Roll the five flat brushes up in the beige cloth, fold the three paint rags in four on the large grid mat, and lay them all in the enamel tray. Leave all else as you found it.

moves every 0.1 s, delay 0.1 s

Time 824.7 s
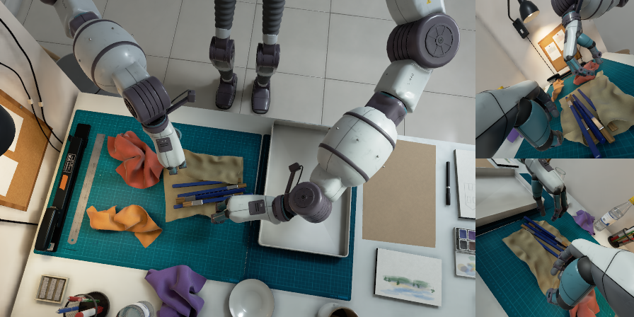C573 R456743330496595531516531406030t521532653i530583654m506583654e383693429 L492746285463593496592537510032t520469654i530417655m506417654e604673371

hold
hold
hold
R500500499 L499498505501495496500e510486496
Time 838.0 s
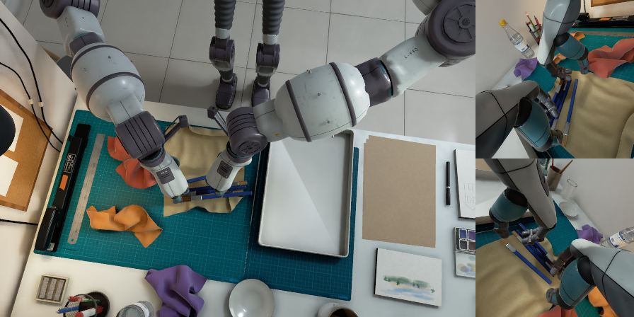C573 R455743308489596528538530412030t521533653i530584655m506583654e392689413 L491741312515595525552470580030t521468653i530416655m506417654e600643356

R496503464498492500500 L494503471498502501500
R498501482 L497502485
hold
R500499501
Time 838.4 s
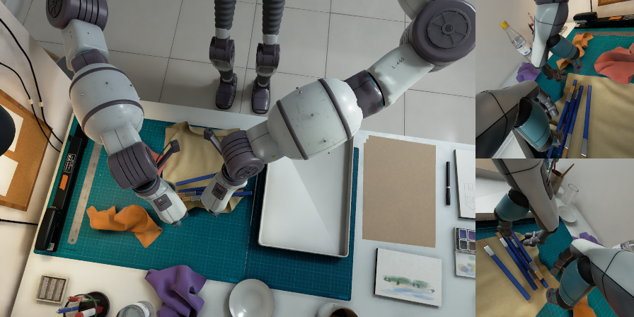C573 R454744293487596525547528417030t521533653i530584655m506583654e399685403 L488743300516596524554472579030t521468653i530416655m506417654e594645354

L500498501499500500500
hold
hold
hold
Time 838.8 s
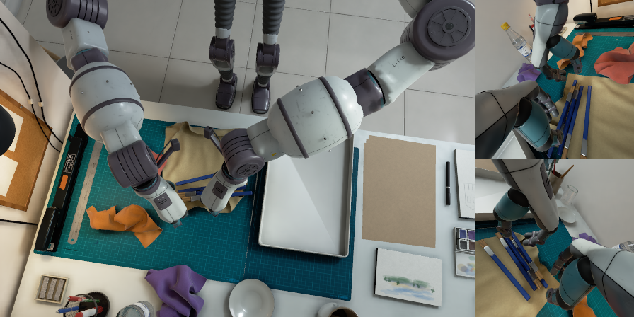C573 R454743294487596524547528416030t521533653i530584655m506583654e399685403 L488742300516596523554473579030t521468653i530416655m506417654e594645354

L500501499
R500500500
hold
L500500500
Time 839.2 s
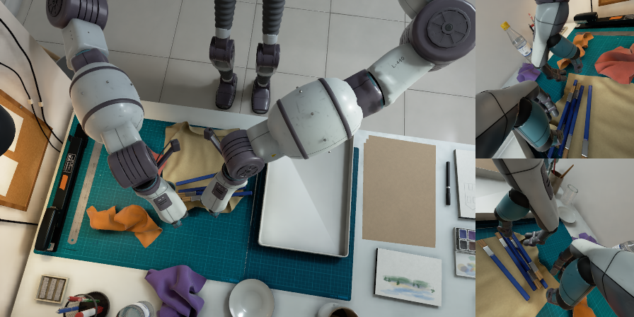C573 R454744293487596524547528416030t521533653i530584655m506583654e399685403 L488743300516596523554472579030t521468653i530416655m506417654e594645354

hold
R500501500 L500501500
R501505501500499500500 L500505498500496500500e496499499
R502510502500498500500 L499509496500492500500
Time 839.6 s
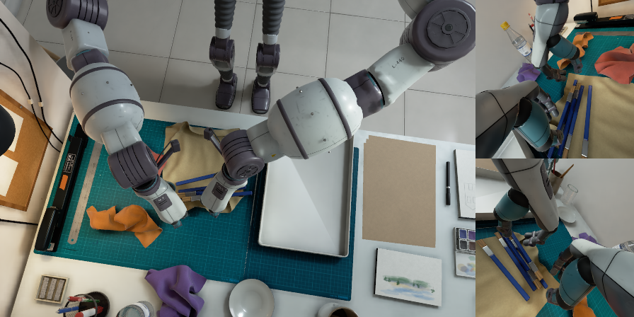C573 R454744293487596524547528416030t521533653i530584655m506583654e399685403 L488743300516596523554472579030t521468653i530416655m506417654e594645354

R503513503500497500500 L499512495500491500500
R503513502500497500500 L499513497500491500500
R502511501 L500512498
R501509501 L500510499
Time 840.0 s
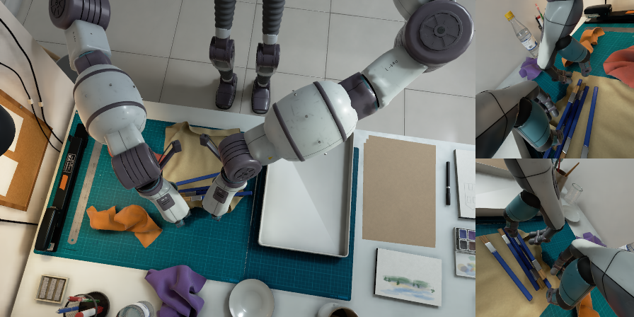C573 R455749294486596524550528418030t521533653i530584655m506583654e400687404 L488747298513596525545472585030t521468653i530416655m506417654e591647354

R500510502 L500510501
R500509502 L500508501
R499505503e496500502 L500505502
R499502505 L499502504
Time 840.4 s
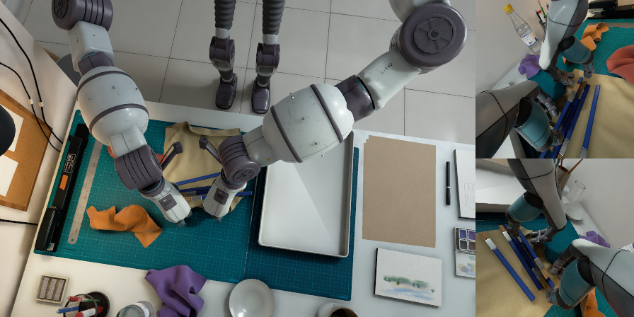C573 R455752295486596524550528418030t521533653i530584655m506583654e401688404 L488751298512596525543472586030t521468653i530416655m506417654e590649355

R498500506 L498501505
R498500507 L498500505
R497500507 L498500505
R498500507 L498501505
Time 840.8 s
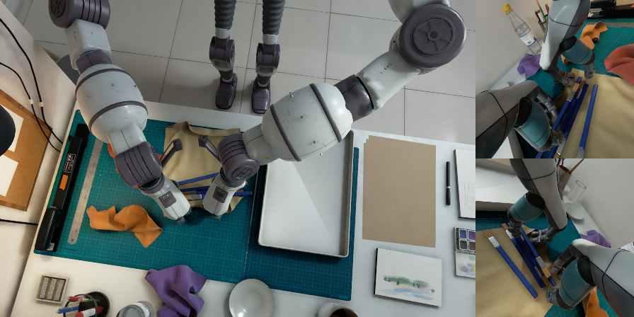C573 R455753297486596523550527418030t521533653i530584655m506583654e398688406 L487752300512596525543473586030t521468653i530416655m506417654e590650355

R498500507 L499500505
R498501507 L499500505
R498501507 L499500505i500501500
R498500506 L498501505
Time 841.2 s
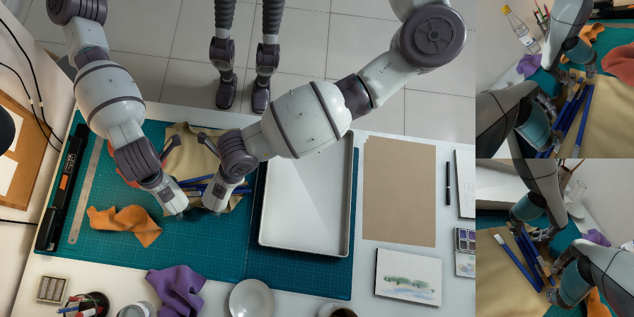C573 R454753300486596523550527418030t521533653i530584655m506583654e396689409 L486752302512596525543473586030t521468653i530416655m506417654e591650355

R498500506 L498500505
R498500506 L498500505e499497499
R498500507 L498500504
R498500506 L498500504
